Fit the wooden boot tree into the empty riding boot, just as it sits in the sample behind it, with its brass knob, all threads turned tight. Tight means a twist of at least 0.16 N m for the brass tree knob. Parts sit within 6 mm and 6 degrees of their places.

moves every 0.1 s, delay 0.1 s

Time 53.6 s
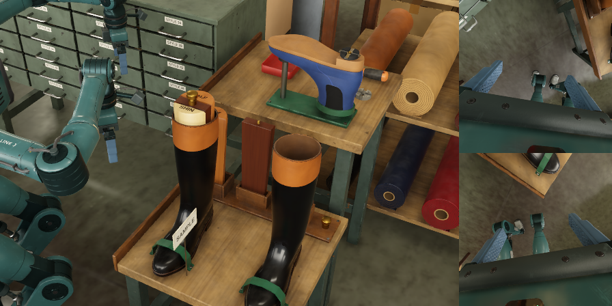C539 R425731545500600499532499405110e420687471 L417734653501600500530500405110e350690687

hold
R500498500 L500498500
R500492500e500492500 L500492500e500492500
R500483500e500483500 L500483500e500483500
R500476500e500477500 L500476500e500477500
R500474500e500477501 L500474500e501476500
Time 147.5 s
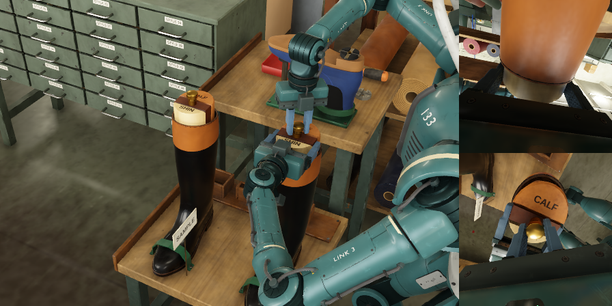C539 R542711534500600500600500509029e591645590 L542717537545509589411499545093e526710413

R500500500499555500500e501490496
R500500499499555500500
R500500500499554500500
R500500500500556499500
R501500500499556499500e500489494
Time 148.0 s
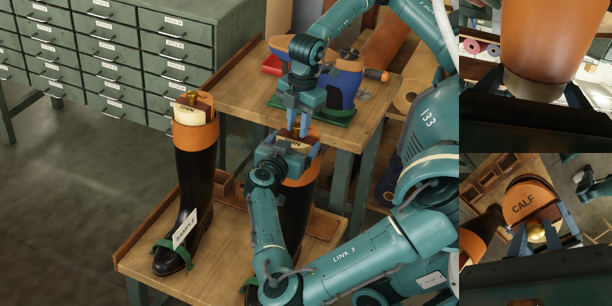C539 R542711535499600500561500421029e591641589 L542717537545509589411499546093e526710414

R501500499499555500500
R501500499499554500500
R500500499499555499500
R500500499499555499500
R500500499499555500500e501488494
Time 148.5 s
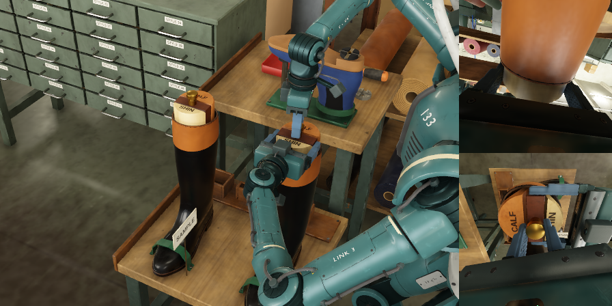C539 R542711535500600501466501406029e592635586 L542717537545509589411499546093e526710413

R501500499499555500500
R501500498498556500500
R500500499499556500500e502487492
R499500500499557500500
R499500500500557500500
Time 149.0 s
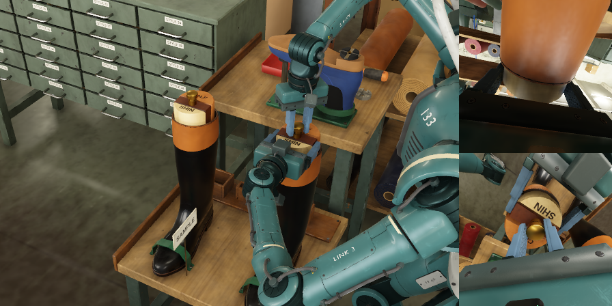C539 R542711534500600500403500476029e592629583 L542717537546509588411500546093e526710414

R500500500500557500500
R500500500499552499500e501485488
R500500500499534499500
R500500500500515500500
R500500500
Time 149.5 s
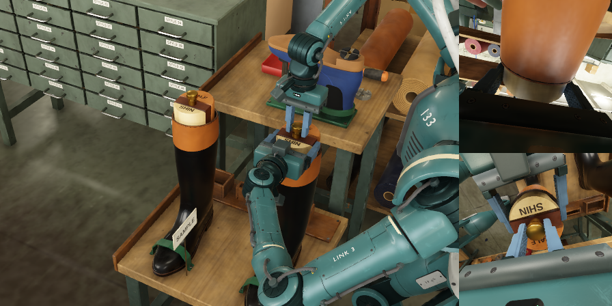C539 R542711534500600500415500553029e593623577 L542717537546509588411500546093e526710414

hold
R500500500500500500531 L499500500500498500517
hold
hold
L501500500500500499500
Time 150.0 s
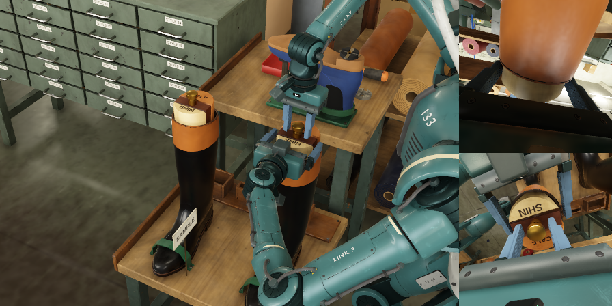C539 R542711534500600500416500554048e593622577 L541717537545509589411499545110e526710413

hold
hold
R500498500 L499500499
R500489500 L496499492
R500478500 L491498482
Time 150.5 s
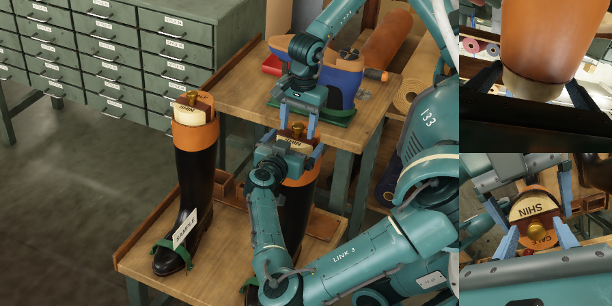C539 R542711534500600500416500554060e593622577 L541717537545508589411500545110e526710413

R500467500 L487497473e501493476
R501464500 L484497469
R501468500 L483496467
R500475500 L484496468
R500487500 L487497474
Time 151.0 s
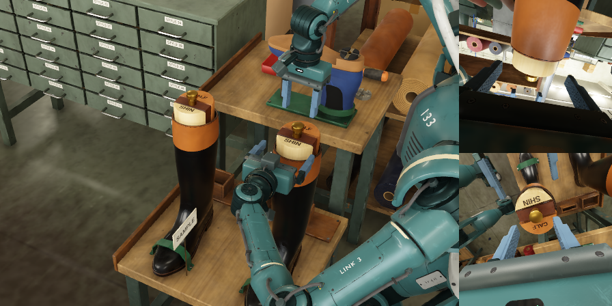C539 R542695534500600500416500554060e599618577 L534715522545509589411500545110e528708401

R500496500 L491498481
L495499490
hold
L500500500
hold
